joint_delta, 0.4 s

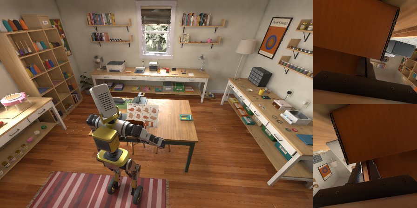R joints 26 43 -86 115 -59 -68 105, 421 -109 103, 98 17 -12, -17 99 2, 24. L joints 20 25 -86 110 -61 -97 96, 381 92 103, 97 22 -12, -22 97 -2, 2. Torso joints 433. Base. Camera -634 -618 1234, 79 25 -56, 31 -95 0

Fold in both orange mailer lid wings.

R463543485559461479488500 L500500500499500501501501 B500500500
